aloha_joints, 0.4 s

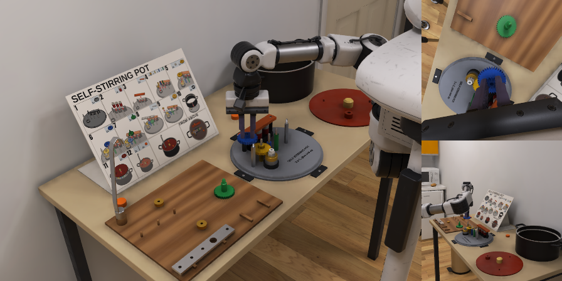R joints 49 102 -75 120 108 -97 115, 629 90 137, 0 1 -100, 67 75 1, 15. Torso joints 540. Base. Camera -193 831 835, 67 -50 -54, -63 -78 -6
[0.860, 1.782, -1.302, 2.091, 1.890, -1.685, 2.007, 0.14, 0.540, 0.000, 0.000, 0.000]

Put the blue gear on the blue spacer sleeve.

[1.067, 1.726, -1.288, 2.097, 1.853, -1.725, 1.795, 0.08, 0.539, 0.000, 0.000, 0.000]
